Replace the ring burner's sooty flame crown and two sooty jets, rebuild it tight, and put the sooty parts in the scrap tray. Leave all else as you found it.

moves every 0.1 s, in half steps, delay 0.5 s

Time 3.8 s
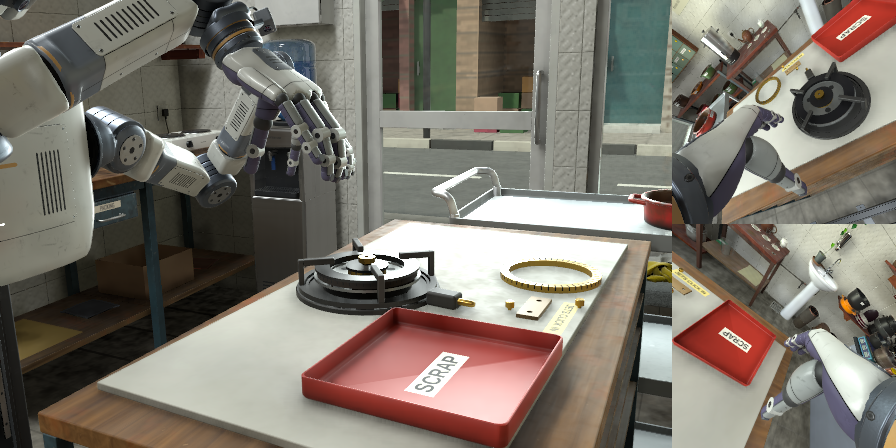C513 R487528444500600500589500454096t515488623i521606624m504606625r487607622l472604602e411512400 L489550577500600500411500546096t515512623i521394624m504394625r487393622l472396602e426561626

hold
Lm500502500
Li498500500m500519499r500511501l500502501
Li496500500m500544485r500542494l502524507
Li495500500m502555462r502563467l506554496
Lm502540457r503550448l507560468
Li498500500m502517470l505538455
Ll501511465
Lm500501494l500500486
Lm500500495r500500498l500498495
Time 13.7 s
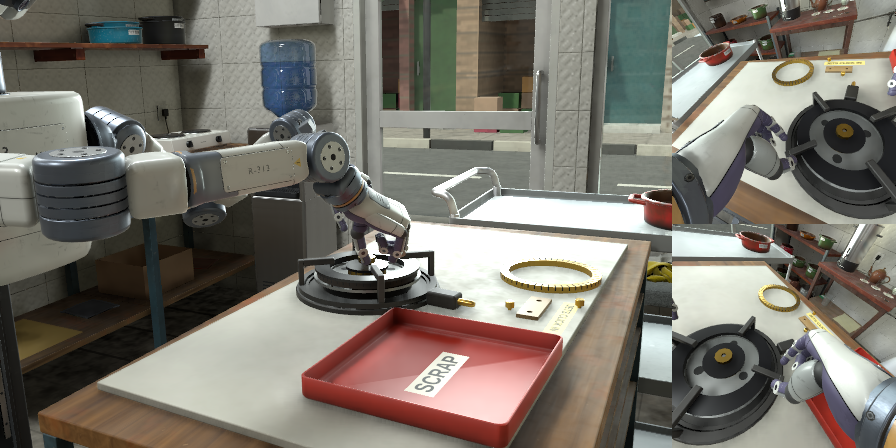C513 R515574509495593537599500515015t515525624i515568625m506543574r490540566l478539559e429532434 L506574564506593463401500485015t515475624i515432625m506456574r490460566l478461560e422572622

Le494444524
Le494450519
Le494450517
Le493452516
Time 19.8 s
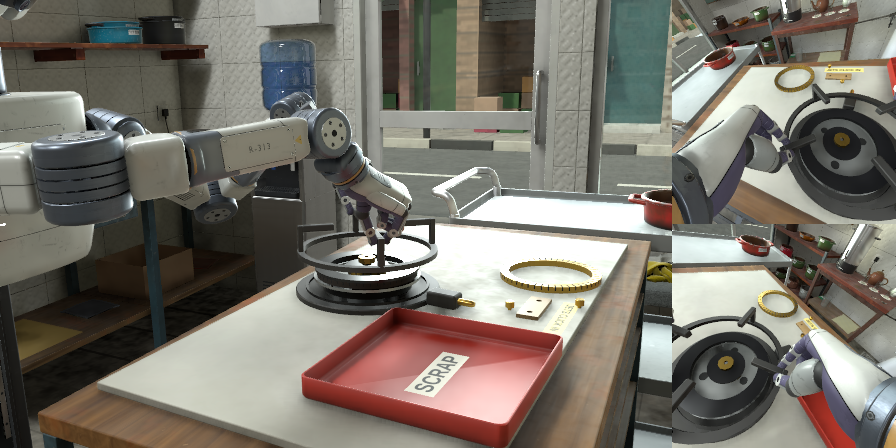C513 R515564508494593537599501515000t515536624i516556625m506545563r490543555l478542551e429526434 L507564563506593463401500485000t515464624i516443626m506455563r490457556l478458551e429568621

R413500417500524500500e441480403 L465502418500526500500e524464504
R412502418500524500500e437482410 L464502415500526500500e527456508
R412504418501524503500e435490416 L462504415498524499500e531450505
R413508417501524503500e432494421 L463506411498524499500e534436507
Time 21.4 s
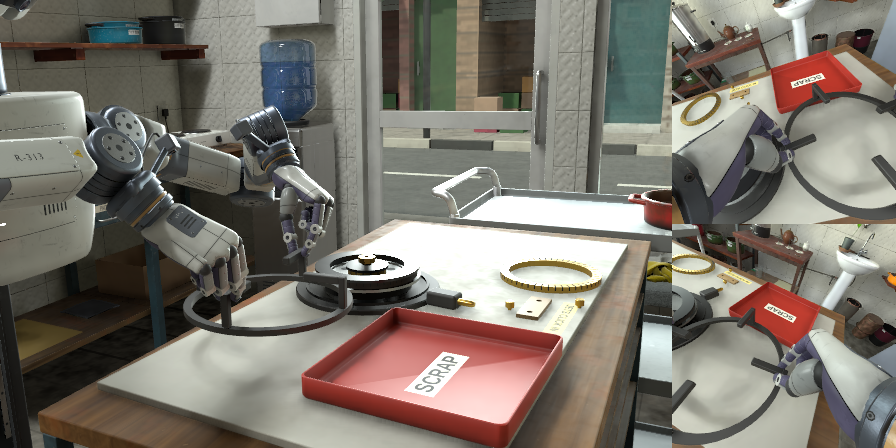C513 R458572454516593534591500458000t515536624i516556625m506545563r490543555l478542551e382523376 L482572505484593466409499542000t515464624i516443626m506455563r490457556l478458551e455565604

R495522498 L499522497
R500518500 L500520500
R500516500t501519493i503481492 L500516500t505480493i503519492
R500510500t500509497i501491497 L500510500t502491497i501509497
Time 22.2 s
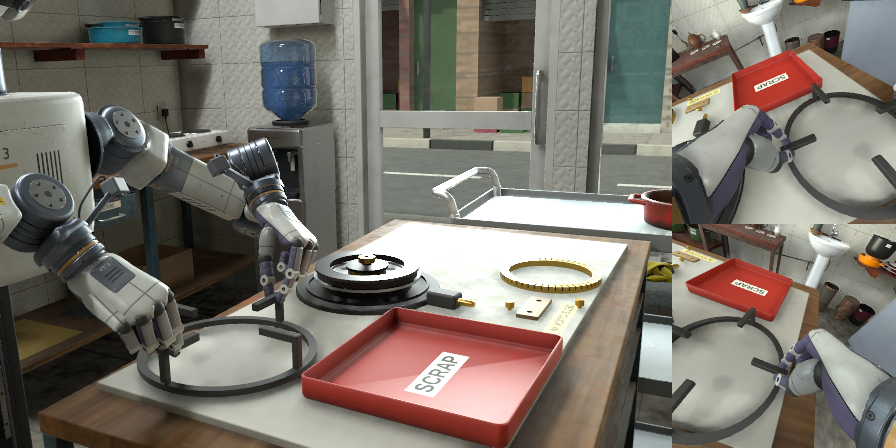C513 R445583443519593532584501446000t515536624i516556625m506545563r490543555l478542551e370530371 L475583490480593469415499553000t515464624i516443626m506455563r490457556l478458551e457575593

Rm500501504r500498506l501498505 Lm500500504r500502506l501502505
Rt500495500m500500505r500498504l500499504 Lt500505500i499495500m500501504r500500505l500501503
Rt500499500m500497506r500497504l501498504 Lm500501507r500501503l501501505
Rm500497505r500498504l501499504 Lr500500502l500501504
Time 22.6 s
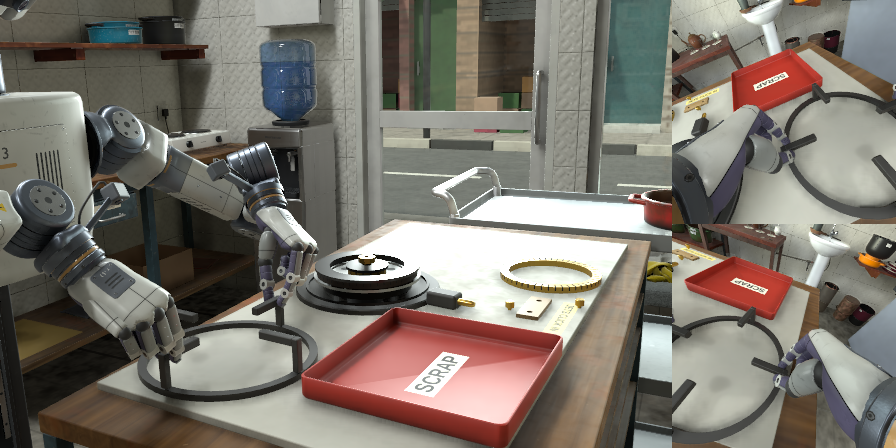C513 R445584443520593532584500447003t515534625i516559626m506545563r490543555l478542551e370530371 L475583490480593469415500553003t515466625i516441626m506455563r490457556l478458551e457575594

Rm500500505l501499504 Lm500499504r500500502
Lm500500502r500500502
Rm500501502r500500502 Lt500499500m500500502r500500502l501500501
Lr500500502
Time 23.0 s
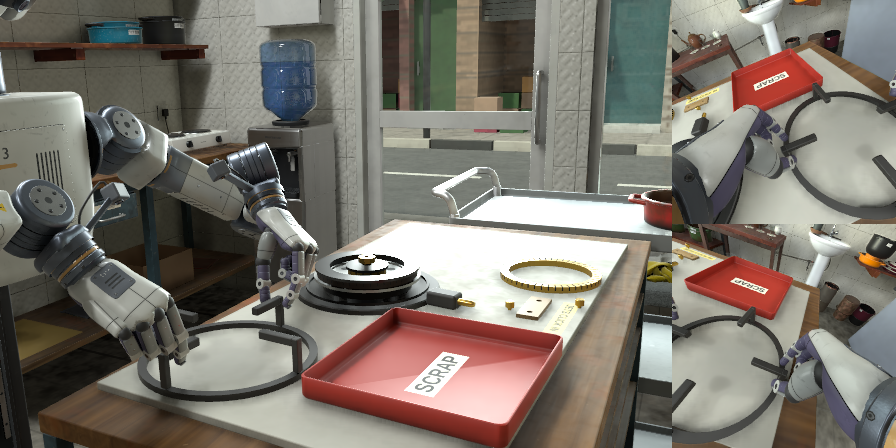C513 R445584443519593532585501447015t515526625i515568626m507545568r490541560l478540555e370530371 L475584490480593469415500553015t515474625i515432626m506456567r490459561l478460555e457575594

Rr500501501l500500501 Lm500500502r500500502
Rr500501501
Le502492505
Le510468516
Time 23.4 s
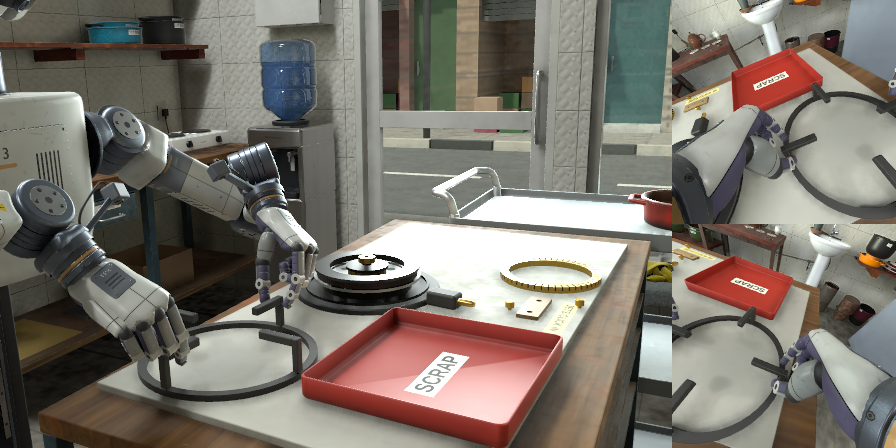C513 R445584443519593532585501447015t515526625i515568626m507544573r490539565l479539559e370530371 L475584490480593469415499553015t515474625i515432626m507456573r490459564l479461559e457575594

Le519444526
Le522432530
Le522434525
Le519436522
Le516440518
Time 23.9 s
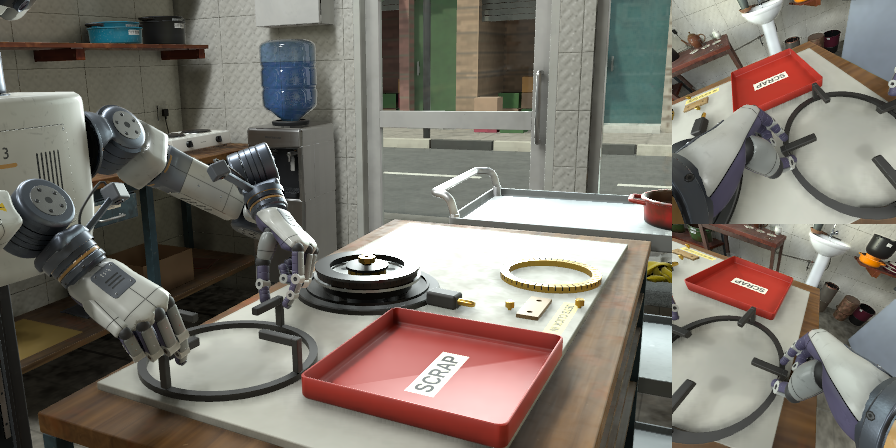C513 R445584443519593532585501447015t515526625i515568626m507544574r490540566l479539560e370530371 L475584490480593469415500553014t515473625i515433626m507456574r490459566l479461559e457573595

Le513442515
Le511448514
hold
hold
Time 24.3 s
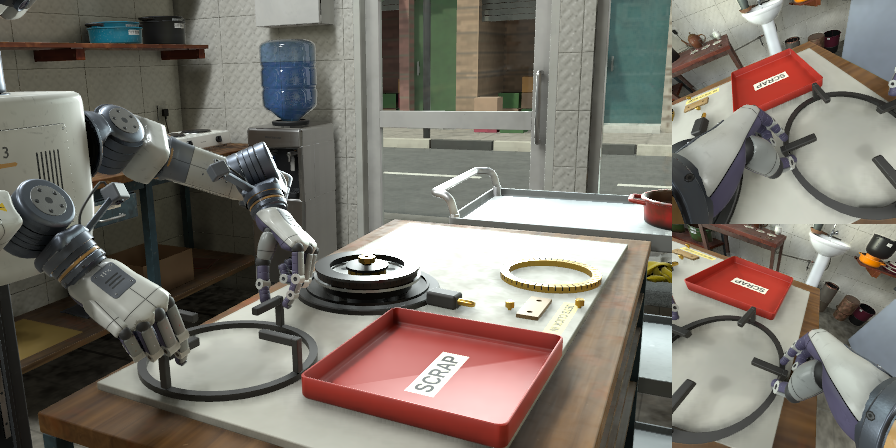C513 R445584443519593532585501447015t515526625i515568626m507544574r490540566l479539560e370530371 L475584490480593469415500553014t515473625i515433626m507456574r490459566l479461559e461560599

hold
hold
hold
R500498500 L500498500
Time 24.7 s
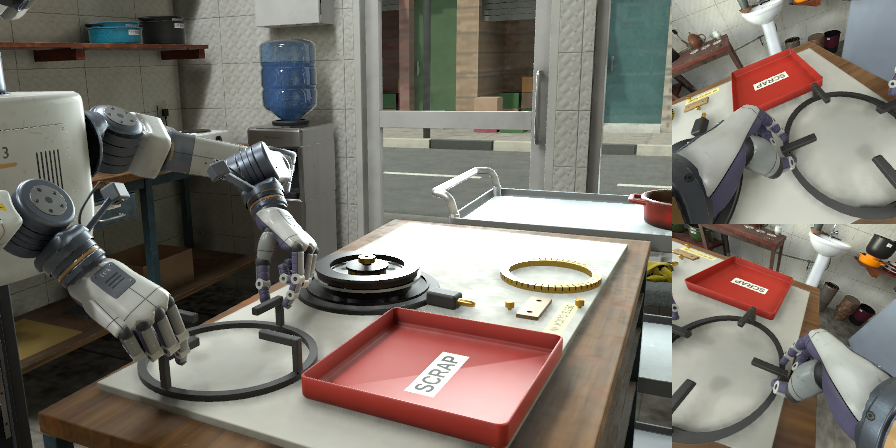C513 R445584443519593532585501447015t515526625i515568626m507544574r490540566l479539560e370530371 L475584490480593469415500553014t515473625i515433626m507456574r490459566l479461559e464551602

R500482500 L500482500
R500462500t500495500i500505500e496470498 L502466501t500505500i500495500
R500440500500494500500t500483500i500517500 L504462506t500508500i500492500
R500428500500488500500t500474500i500525500 L510470516501500498500
R502432501500486500500 L526482534505504494500
R502448501500488500500i500510499 L542488552511510490500
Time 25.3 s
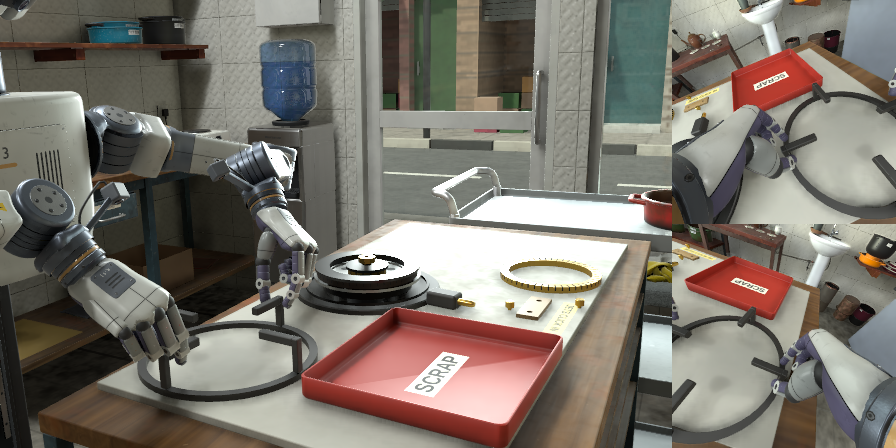C513 R445583443519593532585501447015t515526625i515568626m507544574r490540566l479539560e370530371 L475583490480593469415499553014t515473625i515433626m507456574r490459566l479461559e464550602

R502472501 L557492572515514487500
R500488500 L565494584517514488500
L569496590517514486500
L570496589517514486500
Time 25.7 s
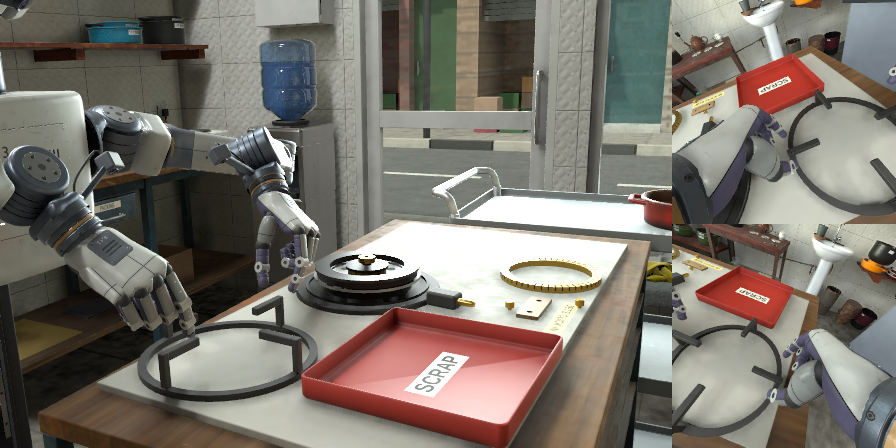C513 R445571443518593533587501452049t515503625i515591626m507544574r490540566l479539560e367522371 L477577493481593470416500554025t515481625i515425626m507456575r490459566l479461559e463547604

L570496589517516486500
L570496589517516486500
L567498585517516486500
L562498581517514488500
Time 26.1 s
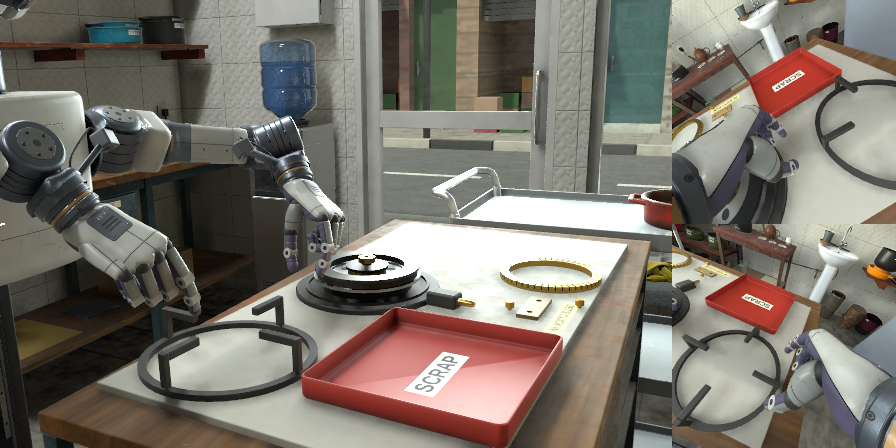C513 R445567443517593533589501454055t515499625i515594625m507544574r490540566l479539560e366521370 L490576509487597481421501562026t515481625i515425626m507456575r490459566l479461559e456540613

L548498563511510490500
L535500544508506493500
L517502521504504495500
L507502510
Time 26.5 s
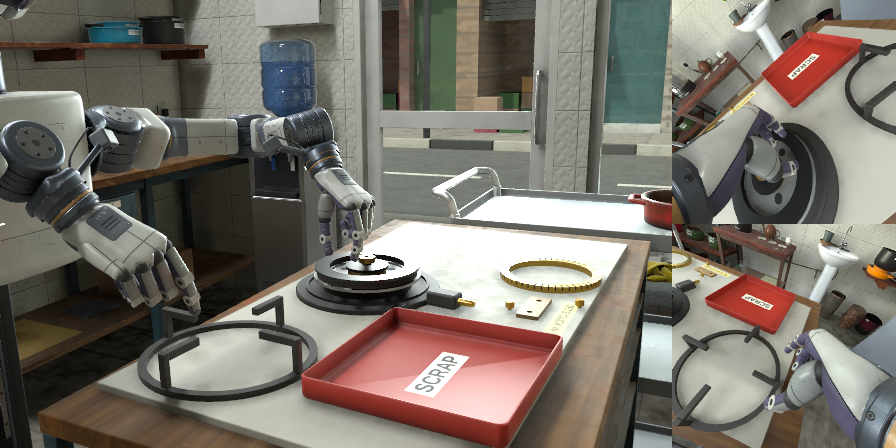C513 R445567443517593533589501454055t515499625i515594625m507544574r490540566l479539560e366521370 L503575526495600494428501569026t515481625i515425626m507456575r490459566l479461559e450535619

hold
L500500500
hold
hold
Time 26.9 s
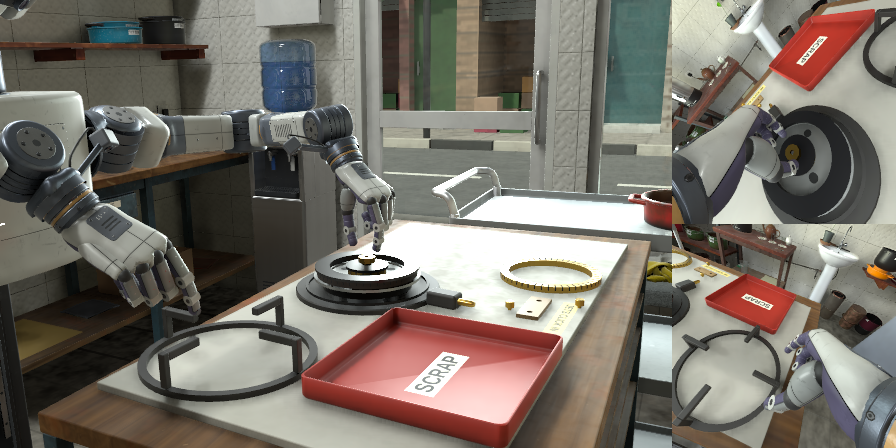C513 R445567443517593533589501454055t515499625i515594625m507544574r490540566l479539560e366521370 L511575536500600500432500573026t515481625i515425626m507456575r490459566l479461559e448534621

hold
L501514498
L501526498
L499534497
L501530498
L498520499
hold
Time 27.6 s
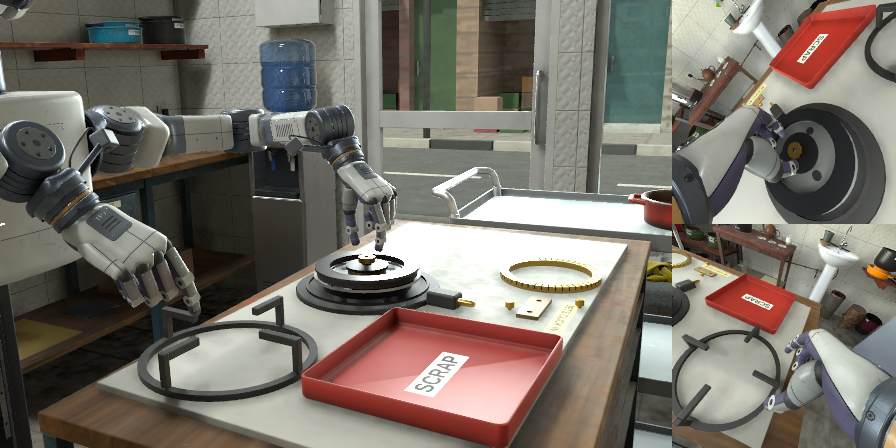C513 R445567443517593533589501454055t515499625i515594625m507544574r490540566l479539560e366521370 L511575536500600500432500573026t515481625i515425626m507456575r490459566l479461559e447534621

hold
L500500500t500493500i500506500
hold
Lt500494500i500506500
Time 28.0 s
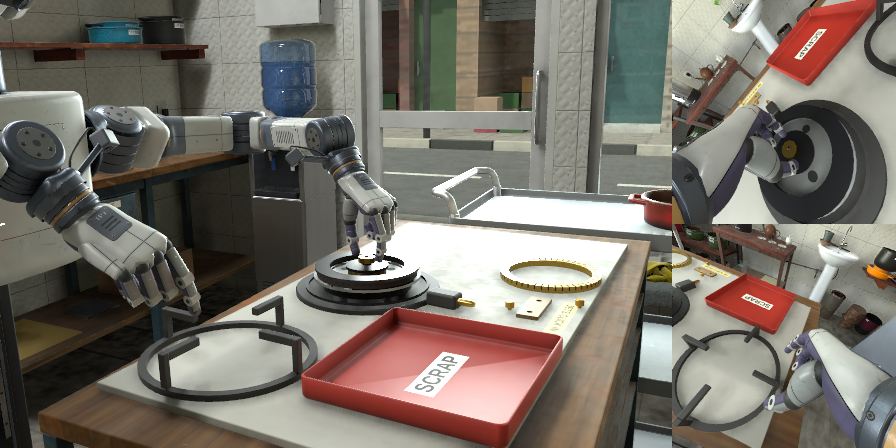C513 R445567443517593533589501454055t515499625i515594625m507544574r490540566l479539560e366521370 L511581536500600500432500573026t515481625i515425626m507456575r490459566l479461559e448535621

Lt500495500i500507500
Lt500500499i500506500
Li500507500
Lt501492498i501507498m500500499
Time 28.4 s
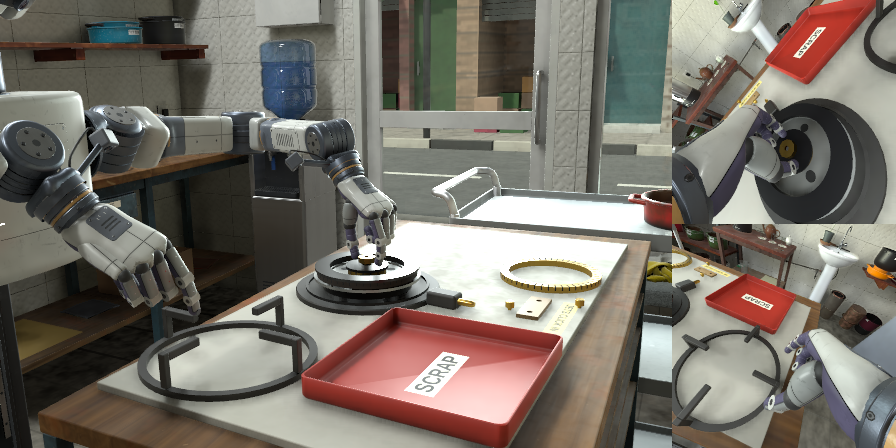C513 R445567443517593533589501454055t515499625i515594625m507544574r490540566l479539560e366521370 L511581536500600500432500573021t515478625i515428626m507456575r490459566l479461559e447534621

Lt502480495i503517494m500500497r500500498l500500498
R500500500 Lt503469490i505527488r500500497
Lt504467488i505529487m500500497l501500497
Lt503468488m500500497r500500497
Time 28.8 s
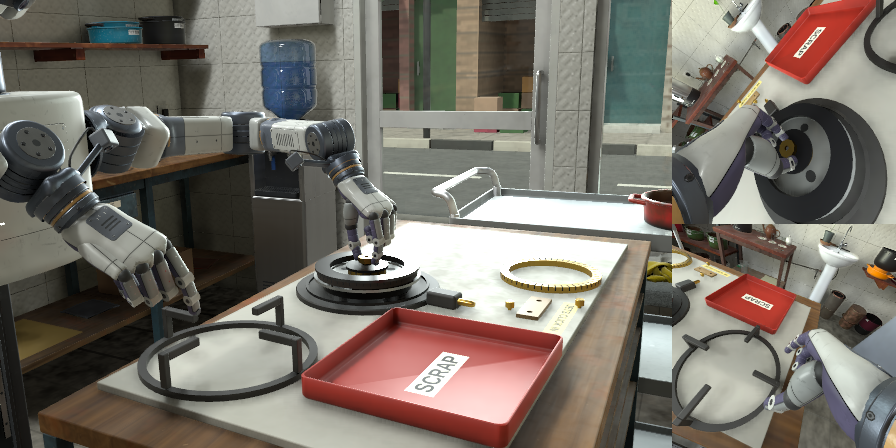C513 R445567443517593533589501454055t515499625i515594625m507544574r490540566l479539560e366521370 L511581536500600500432500573015t515475625i515434626m507456575r490459566l479461559e447534621

Lm500500497r500500497l501500498
Lm500500497l500500498
Lm500500497r500500497l500500498
hold
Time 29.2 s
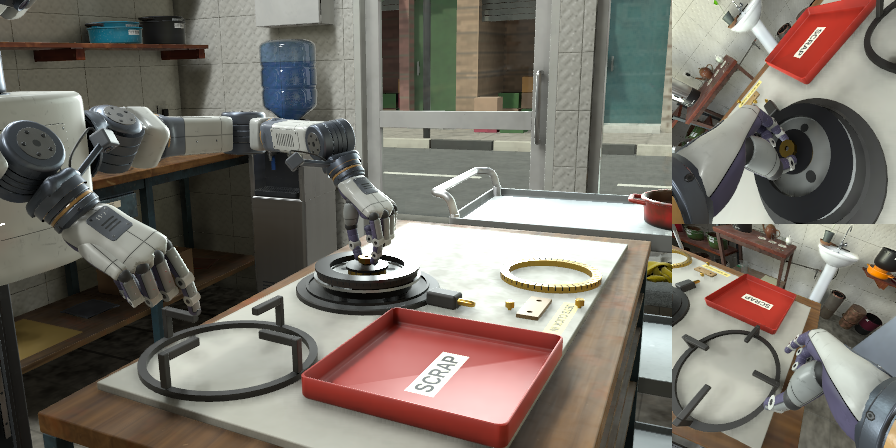C513 R445567443517593533589501454055t515499625i515594625m507544574r490540566l479539560e366521370 L511582536500600500432500573012t515473624i515436625m507456572r490459563l479461558e447534621

Lm500500497r499499497l500499498
L502500501500484500500
L502500501500458500500m500500497l500499498
L500500500500434500500
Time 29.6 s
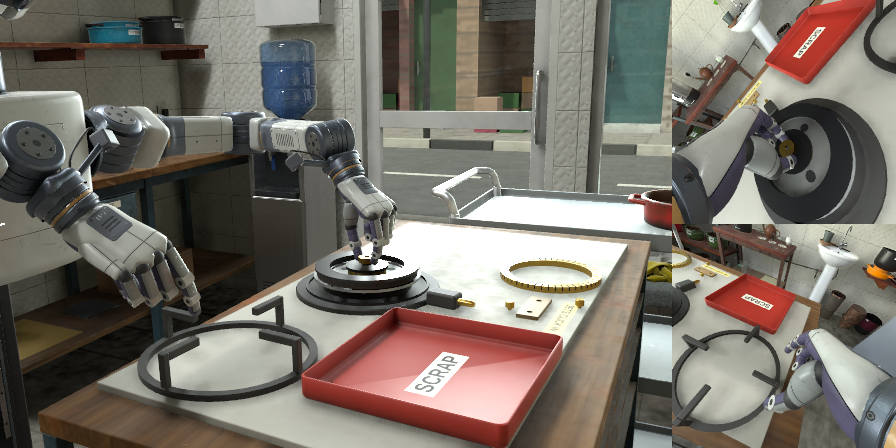C513 R445567443517593533589501454055t515499625i515594625m507544574r490540566l479539560e366521370 L511582536500600500432500573012t515473624i515436625m507456568r491460560l479461555e447534621

L501500498500422500500m500499498r500499499l500499499
L501500498500420500500e531514475
L500500500500420500500
L500500500500420500500
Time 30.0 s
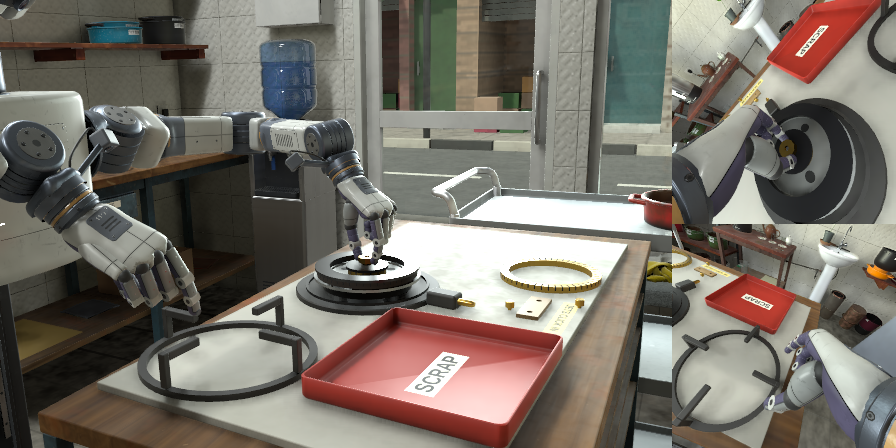C513 R445567443517593533589501454055t515499625i515594625m507544574r490540566l479539560e366521370 L511582536500600500425500566012t515473624i515436625m507456565r490459557l479460552e448535621

L501500498500420500500
L501500498500436500500t502484496i503516495
L500500500502464501500t501500500i500500501
Lt501502500i500498500
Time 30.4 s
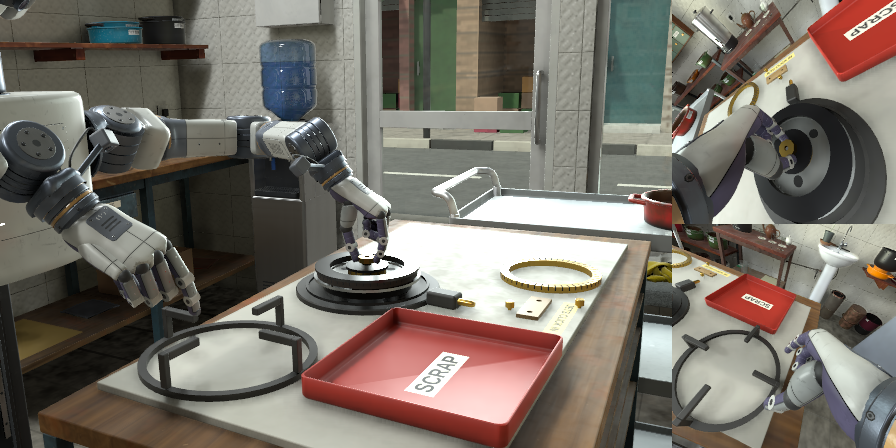C513 R445567443517593533589501454055t515499625i515594625m507544574r490540566l479539560e366521370 L511582536500600500402500520012t515473624i515436625m507455563r490458556l478459551e452537617

Lt501504500i500496500
Lt500509500i500490499m500500502r500501502l500501501
Li500490499m500501507l500501504
Lt500505500i500494500m500502507r500501506l500501503
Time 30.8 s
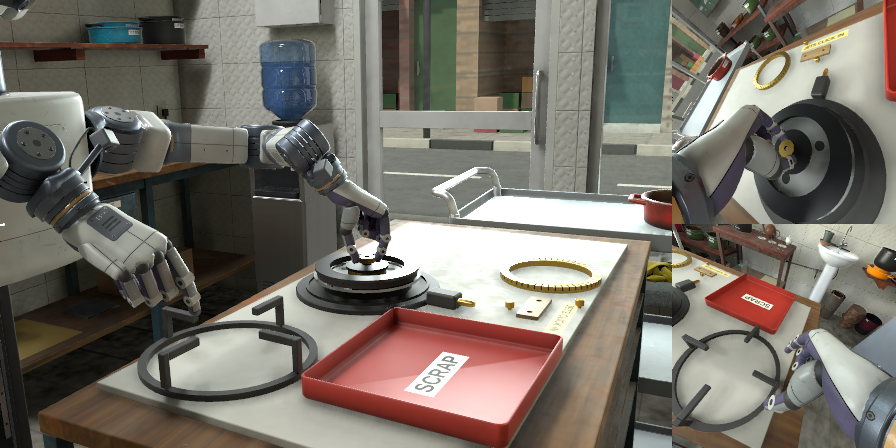C513 R445567443517593533589501454055t515499625i515594625m507544574r490540566l479539560e366521370 L511581536500600500402500478014t514474624i515435626m507455563r490458556l478459551e459542609

Lt500501500i500499500m499501507r500501504l501501505
Lt500499500m499500505l501501504
Lr500500502l501501504
Lm500500502r500500502l500500502
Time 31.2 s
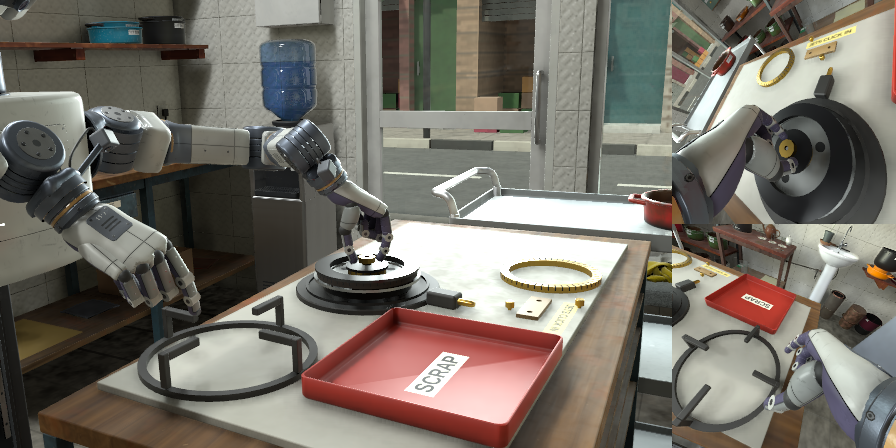C513 R445567443517593533589501454055t515499625i515594625m507544574r490540566l479539560e366521370 L511582536500600500402500478026t515482624i515426625m507456565r490459558l478459553e460542609

Lr500500502
Lr500500502l500500501
L503500497r500500502
L519500487
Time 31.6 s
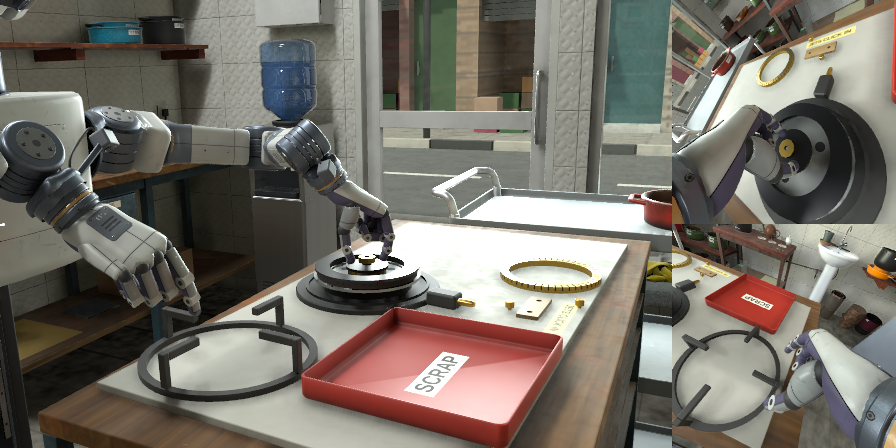C513 R445567443517593533589501454055t515499625i515594625m507544574r490540566l479539560e366521370 L511582536500600500402500478027t515482624i515424625m506457573r490460563l479461559e460542609

L539500478
L550500485
L551500503
L540498527
L523498541t499496500
L499500550t496496499
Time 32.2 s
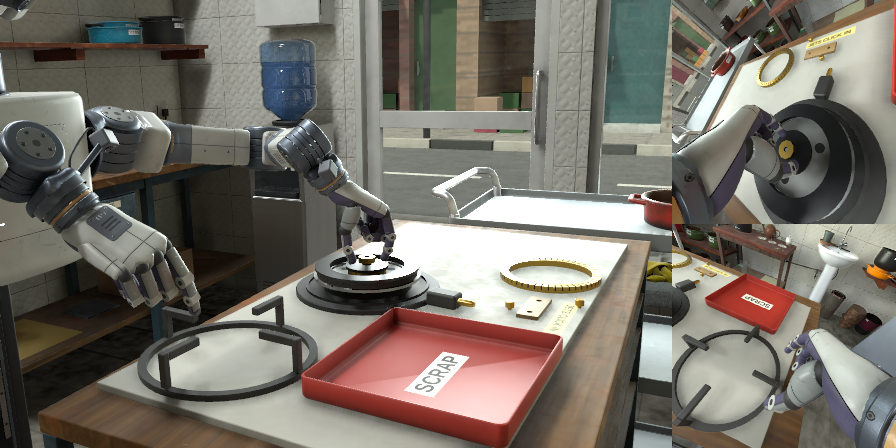C513 R445567443517593533589501454055t515499625i515594625m507544574r490540566l479539560e366521370 L513581534500600500402500478026t515482624i515424625m506457574r490460566l478461560e462543606

L477502547t491498499
L458502525t491503500
L450502499t494506501
L459500475t497507501
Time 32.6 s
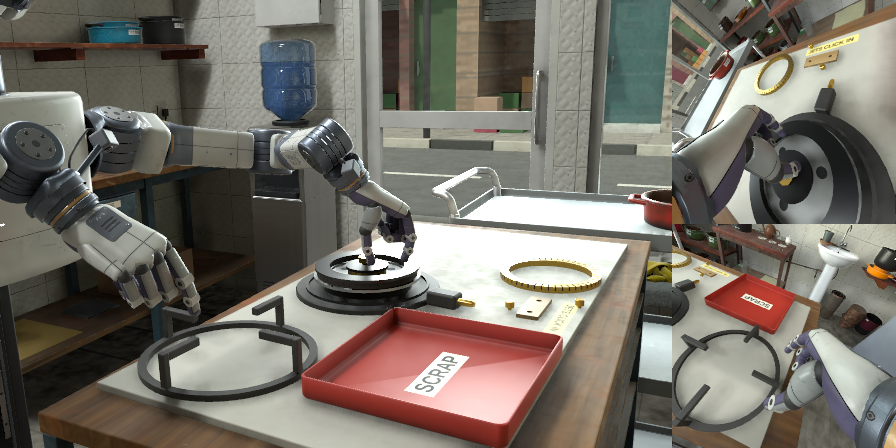C513 R445567443517593534589501454055t515499625i515594625m507544574r490540566l479539560e366521370 L522581535499600500402499478029t521484625i515424625m506457574r490460566l478461560e462543606

L476500461t500507501
L501500454t502506500
L523500460t504503500
L539500478t506500500
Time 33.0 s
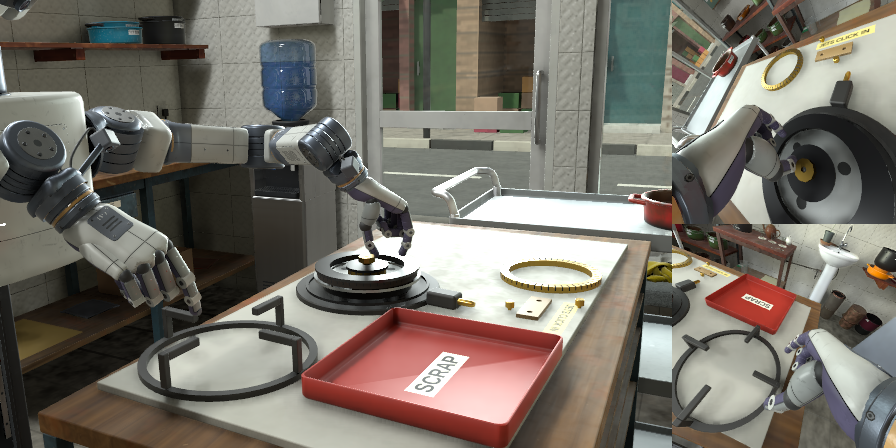C513 R445567443517593533589501454055t515499625i515594625m507544574r490540566l479539560e366521370 L518581542500600500403500478020t512476623i515424625m506457574r490460566l478461560e458541612

L546500501t506497500
L538500524t504494500
L523500541t501493500
L500500548t497493500
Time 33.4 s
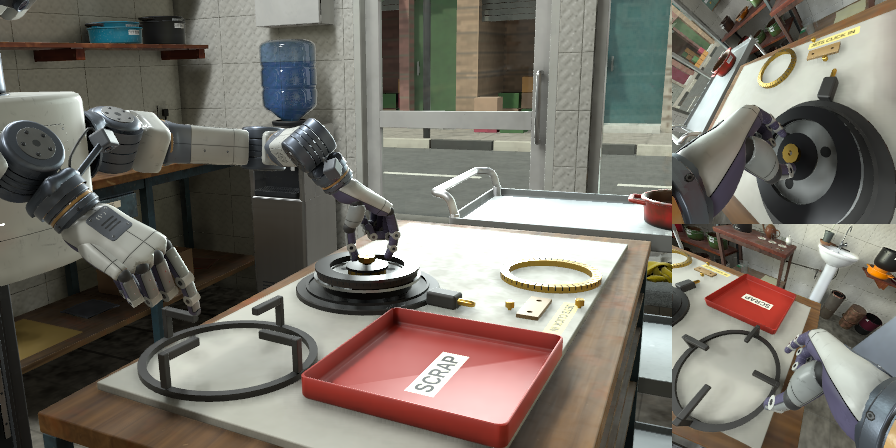C513 R445567443517593533589501454055t515499625i515594625m507544574r490540566l479539560e366521370 L514581535500600500402500478030t509486624i515424625m506457574r490460566l478461560e462544606

L479500547t492494500
L459502528t489500500
L450502504t491506501
L458502477t495509501
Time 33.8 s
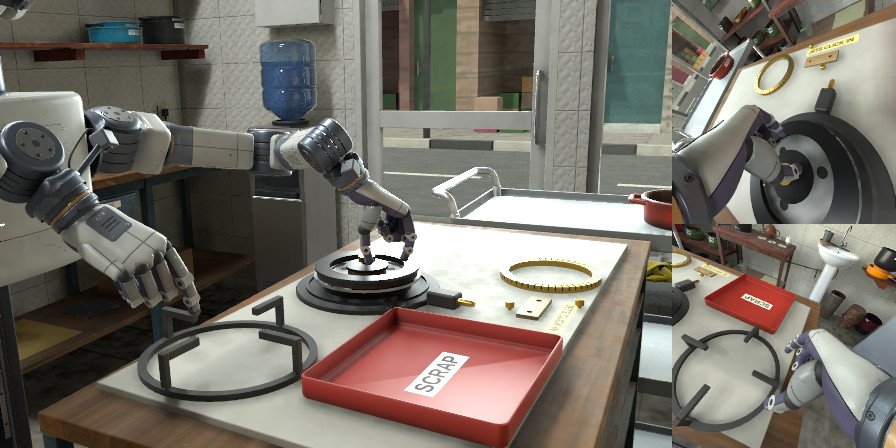C513 R445567443517593533589501454055t515499625i515594625m507544574r490540566l479539560e366521370 L521581535499600500402499478031t521486624i515424625m506457574r490460566l478461560e462544606

L474502460t498510501e517504481
L499502453t502507501
L521500459t505504501
L539500478t506500500
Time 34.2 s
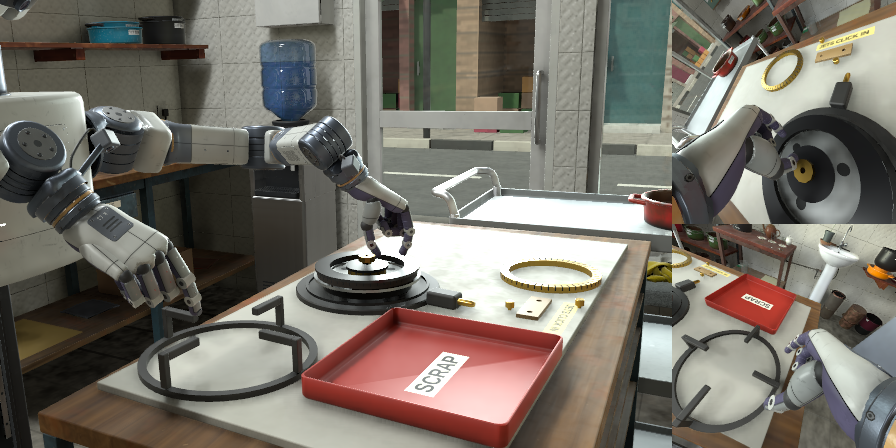C513 R446567443517593533589501454055t515499625i515594625m507544574r490540566l479539560e366521370 L518581542500600500403500478017t514473623i515424625m506457574r490460566l478461560e458541612

L545500498t506497500
L538500524t504494499
L523500541t501492499
L500500548t498492499
